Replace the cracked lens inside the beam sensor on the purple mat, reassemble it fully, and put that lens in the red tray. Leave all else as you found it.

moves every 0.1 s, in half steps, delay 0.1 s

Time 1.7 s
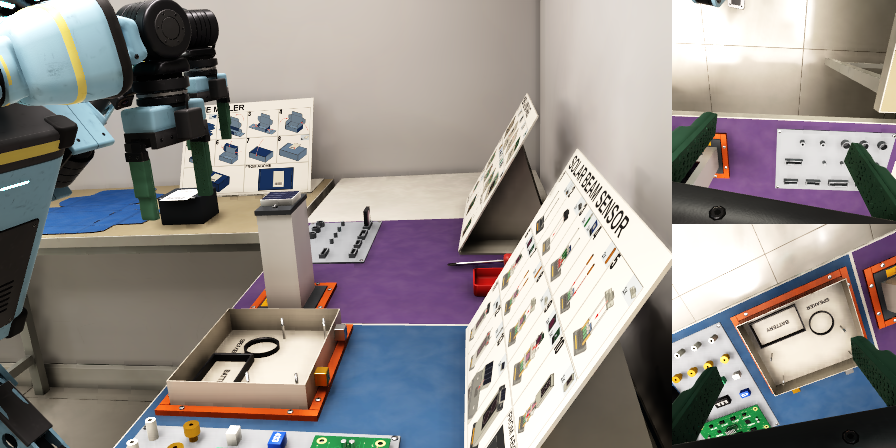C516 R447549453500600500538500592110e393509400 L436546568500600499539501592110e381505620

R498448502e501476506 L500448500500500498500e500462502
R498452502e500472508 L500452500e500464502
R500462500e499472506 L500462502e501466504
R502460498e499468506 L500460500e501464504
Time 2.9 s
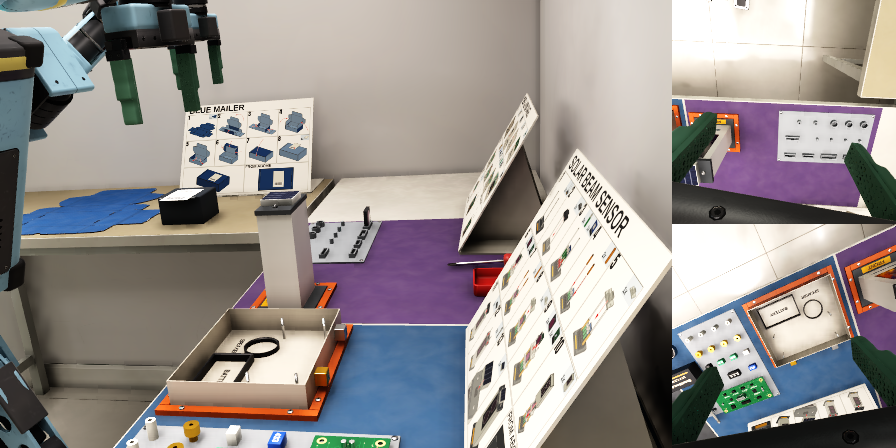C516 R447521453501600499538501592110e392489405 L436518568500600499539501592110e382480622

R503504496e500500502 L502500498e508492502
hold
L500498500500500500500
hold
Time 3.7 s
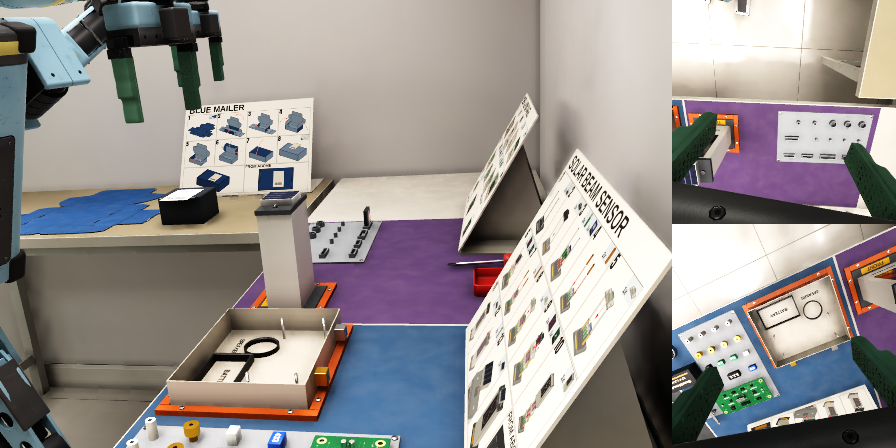C516 R447521453500600499538500592110e391487405 L437518567499600500539501592110e384477623

B531519501
B540524501
B546528501
B551531502
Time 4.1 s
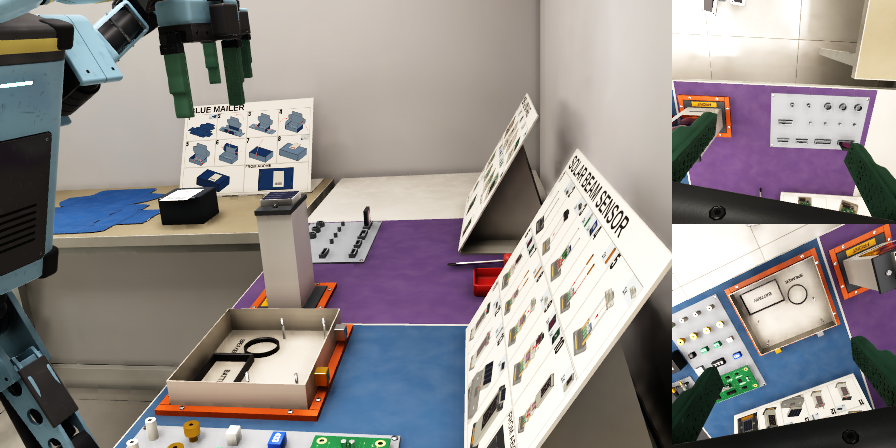C516 R461521456500600499538500593110e406487408 L450518570500600500538500592110e398477625

B553532502
B553532502
B550530501
B544527501
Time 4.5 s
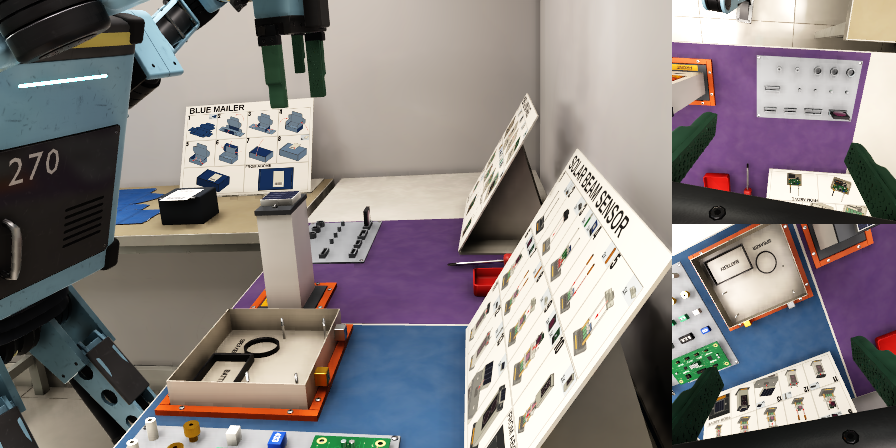C516 R492521461500600499537501593110e433487412 L481518575499600500538501593110e424477630

B537523501
B529518501
B518511501
B507504500
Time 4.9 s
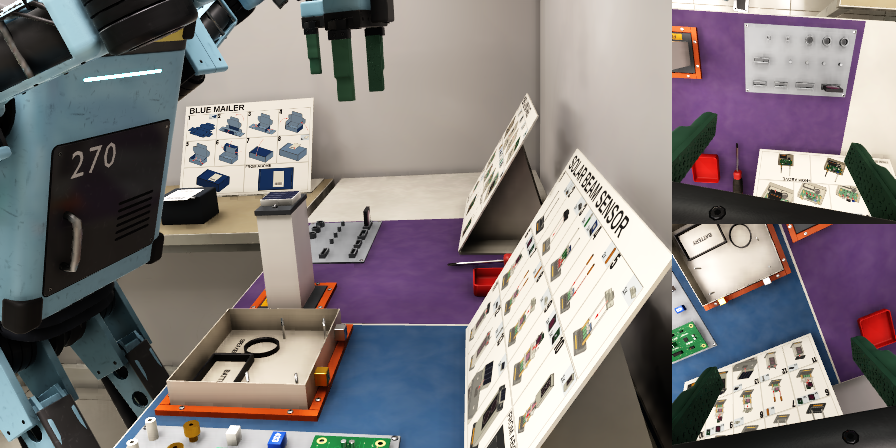C516 R509521464500600499537501593110e453487416 L497518579499600500538501593110e444477633

hold
hold
hold
hold
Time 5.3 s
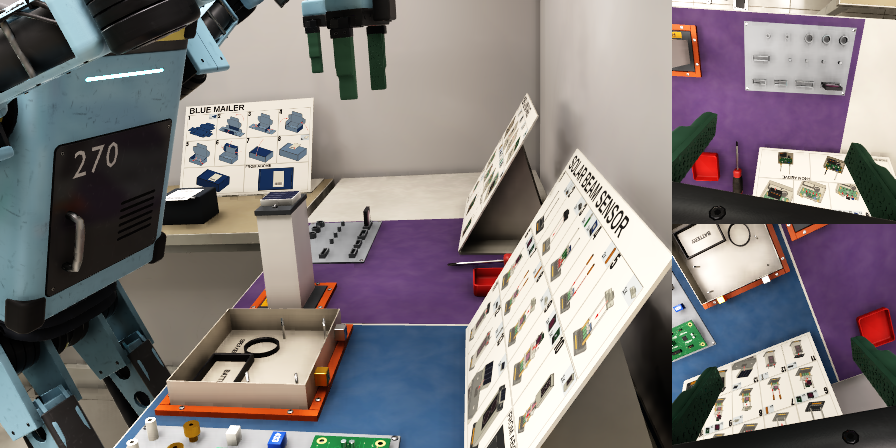C516 R510521464500600499537500593110e455487416 L498518579500600500538500593110e446477633

hold
hold
hold
hold
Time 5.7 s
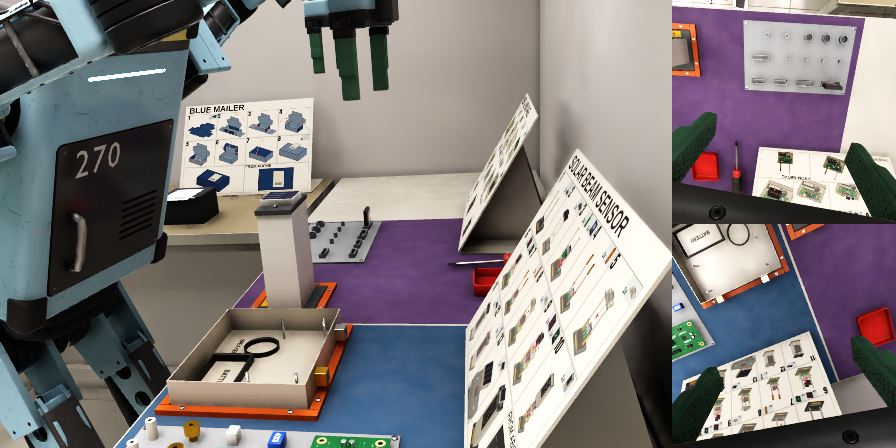C516 R511521464500600499537501593110e455487416 L499518579499600500538501593110e446477633

hold
hold
L502500500
L504504501498498500500
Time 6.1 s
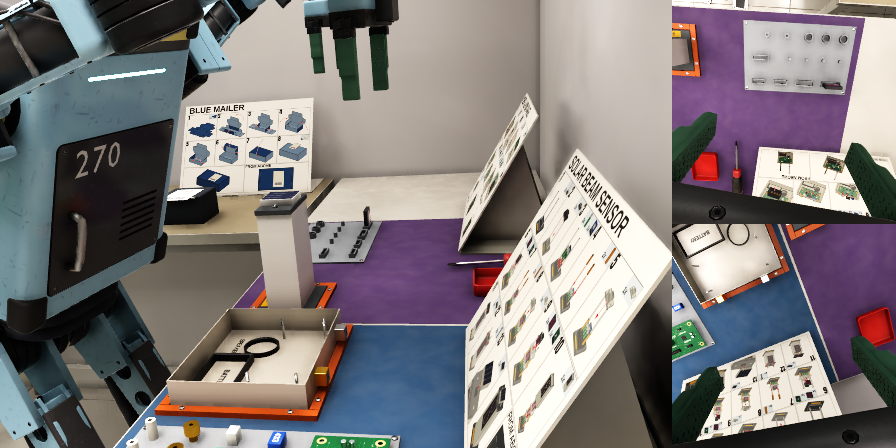C516 R511521464500600499537501593110e455487416 L499518579499600500538501593110e446477633

L509508504494496501500
L517512508490492500500e509528508
L523516507487490502500e512536511
L529522506485490503500e516542511
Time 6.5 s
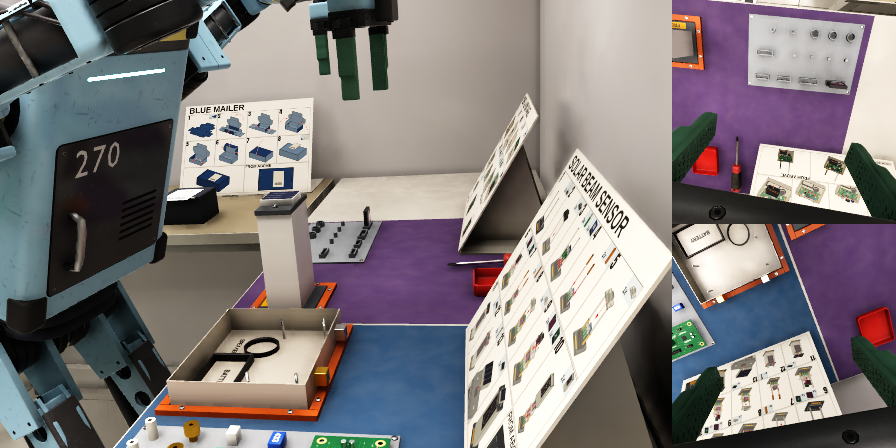C516 R511521464500600499537501593110e455487416 L501519580499600495534505594110e446480635

L534530505483490503500e520550510
L538536504483488503500e523556509
L543542499483488505500e530560504
L549546492482488507500e537562499
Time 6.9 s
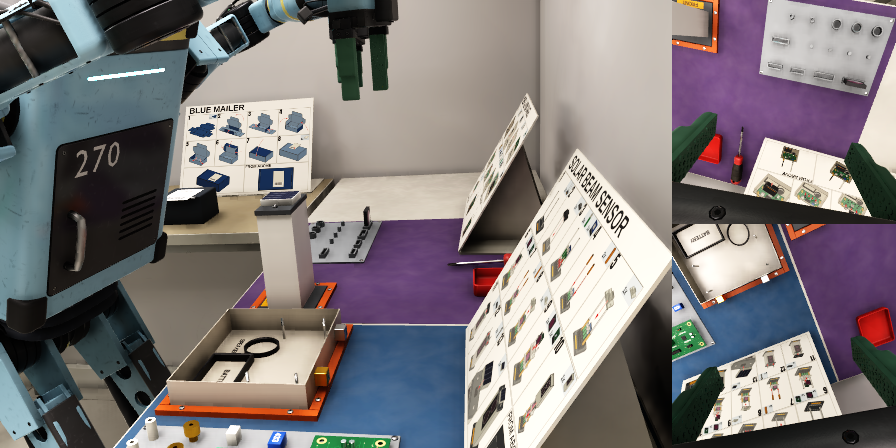C516 R511521464500600499537501593110e455487416 L509527581498598481525519595110e451491637

L553552482484488507500e544562493
L554558474486490507500e554562487
L554560464488492508500e557564479
L556558454490494508500e561554472
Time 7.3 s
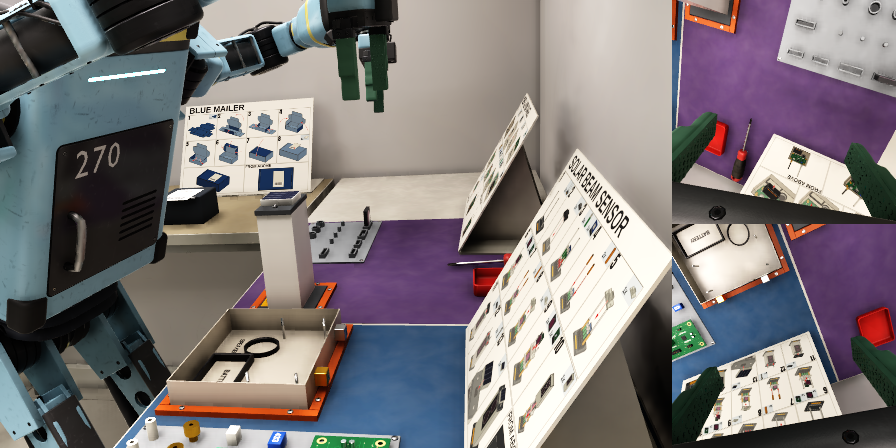C516 R511521464500600499537501593110e455487416 L521539576494595469516532594110e461505635

L554560444494498509500e565548460
L557556432498500508500e574538450
L553554429503500507500e570526445
L549546428505502503500e567516442
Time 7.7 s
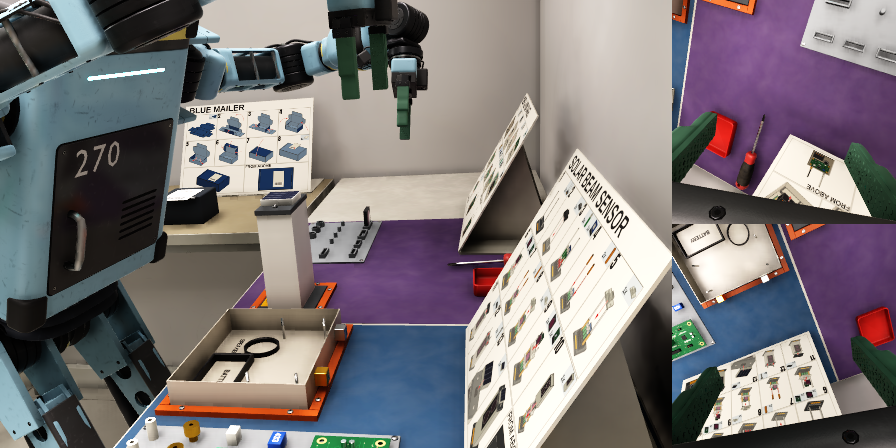C516 R511521464500600499537501593110e455487416 L533551563488593466512536593110e475515626

L547538428510504500500e564506438
L543532431515504499500e560498435
L542522435515504495500e554488436
L538516443518504493500e547482438
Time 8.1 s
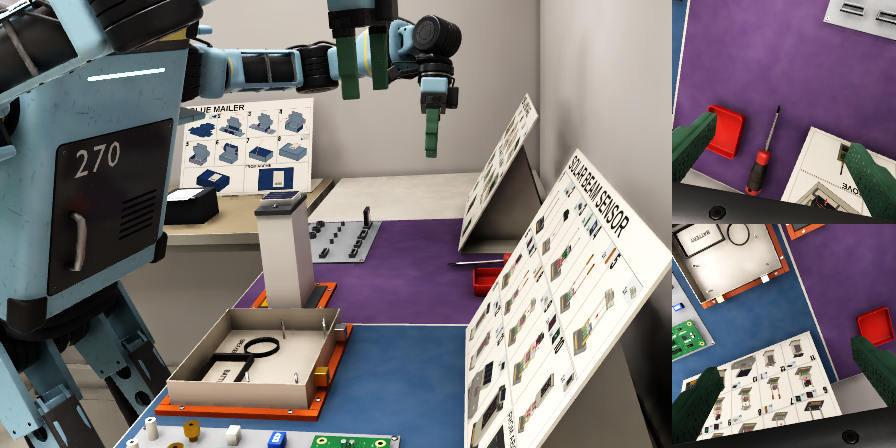C516 R511521464500600499537501593110e455487416 L543559548486596474514528595110e490517612

L537508448518504491500e543476437
L536504456518502489500e534474444
L532498464517502489500e529474449
L528494471516502491500e521474455
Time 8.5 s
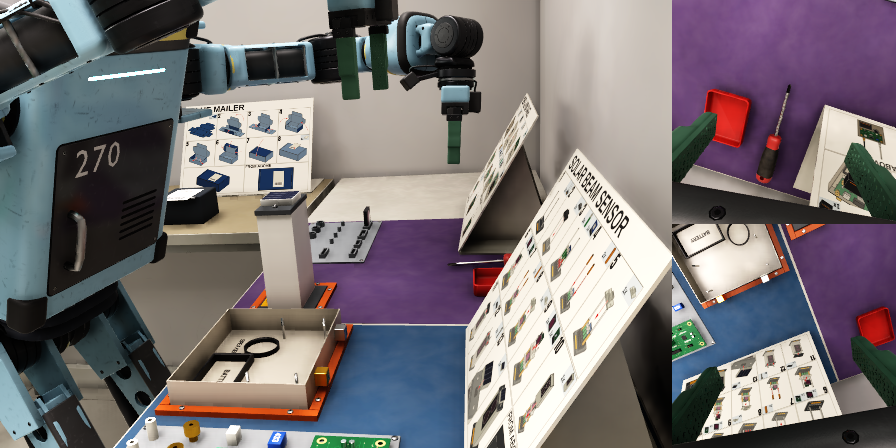C516 R511521464500600499537501593110e455487416 L551561537492599488518513597110e500512599

L525492479514502491500e518476461
L522490484512500490500e512478470
L517494489508500491500e508484479
L510494492505502495500
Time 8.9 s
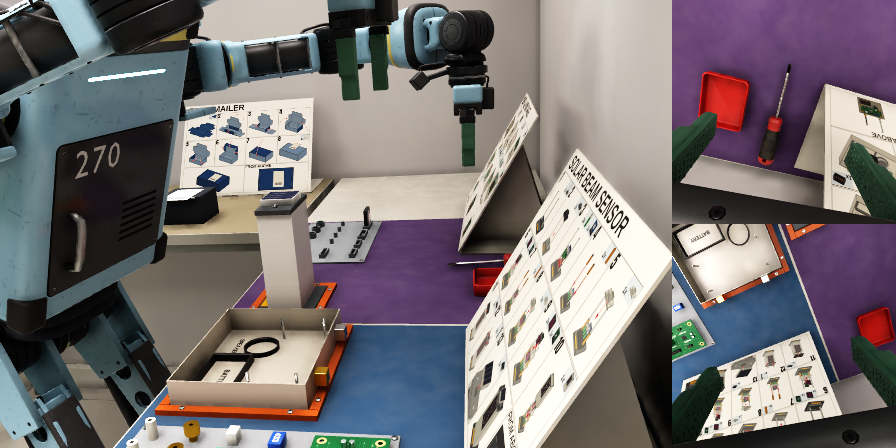C516 R511521464500600499537501593110e455487416 L556560532498600498520502598110e504507590

L505496497
hold
hold
L509494496500500500479
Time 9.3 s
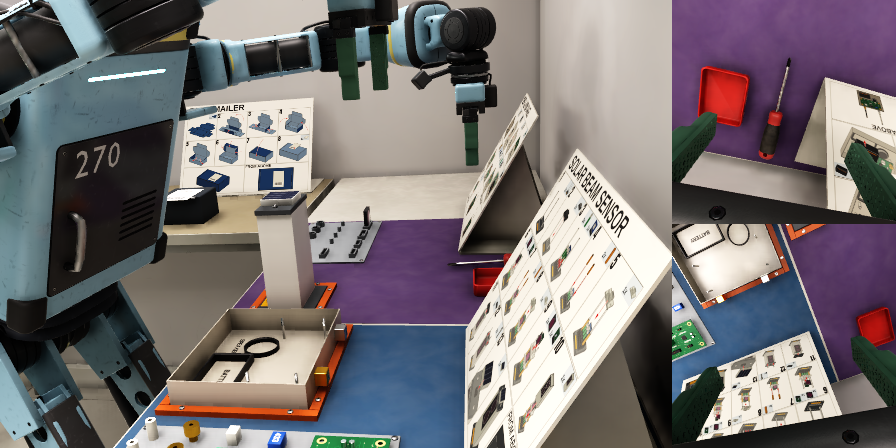C516 R511521464500600499537501593110e455487416 L557559532500600500520500598110e504506588

L522488490500498500460
L536494483500500500460
L545512481500500500466
L544548483
